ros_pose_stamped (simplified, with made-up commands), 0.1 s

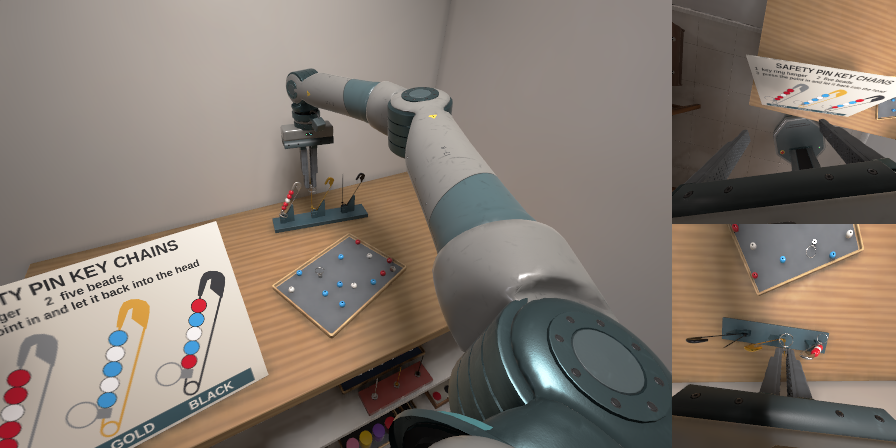R 702 -602 953, 0 0 -100, 52 86 0, 9. L 514 95 1172, 0 0 -100, 0 -100 0, 128. Base. Head -48 37. Camera 114 -66 1403, 54 -59 -60, -74 -67 0
right_pose: {position: {x: 0.7020, y: -0.6019, z: 0.9534}, orientation: {x: -0.268, y: -0.963, z: 0.002, w: 0.001}}
right_gripper: {position: 0.0093}
left_pose: {position: {x: 0.5141, y: 0.0945, z: 1.1716}, orientation: {x: -1.000, y: -0.001, z: 0.001, w: 0.001}}
left_gripper: {position: 0.1280}
base: {forward: 0.0000, left: 0.0000, turn_left: 0.000}
head: {pan: -0.831, tilt: 0.643}

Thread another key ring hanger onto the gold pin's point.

right_pose: {position: {x: 0.7021, y: -0.6017, z: 0.9077}, orientation: {x: -0.268, y: -0.963, z: 0.001, w: 0.000}}
right_gripper: {position: 0.0076}
left_pose: {position: {x: 0.5144, y: 0.0942, z: 1.1716}, orientation: {x: -1.000, y: -0.001, z: 0.001, w: 0.000}}
base: {forward: 0.0000, left: -0.0001, turn_left: 0.000}
